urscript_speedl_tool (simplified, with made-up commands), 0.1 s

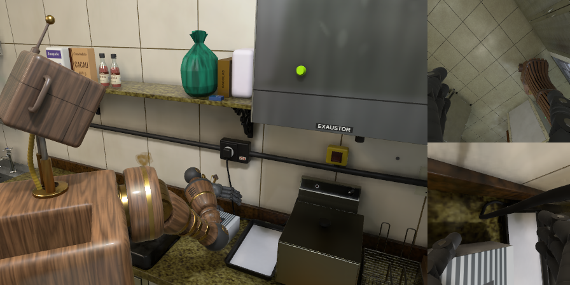R 75 780 1303, 72 69 10, 68 -66 -33, 101, tips 0 -60 145, 23 59 147, 0 58 147, -23 58 146. L -1086 349 845, 0 100 0, 95 0 33, 126, tips 0 76 145, 23 -74 147, 0 -74 147, -23 -74 147. Camera 888, 0 34 94, 100 0 0

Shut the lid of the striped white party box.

right: speedl(in_tool([-0.023, -0.009, -0.004, 0.24, -0.03, -0.30]), a=5)
right: rq_move(49)
right: set_thumb([0.000, 0.000, 0.000])
right: set_index([0.000, 0.000, 0.000])
right: set_middle([0.000, 0.000, 0.000])
right: set_ring([0.000, 0.000, 0.000])
left: speedl(in_tool([0.000, 0.000, 0.000, 0.00, 0.00, 0.00]), a=5)
left: rq_move(0)
left: set_thumb([0.000, 0.000, 0.000])
left: set_index([0.000, 0.000, 0.000])
left: set_middle([0.000, 0.000, 0.000])
left: set_ring([0.000, 0.000, 0.000])
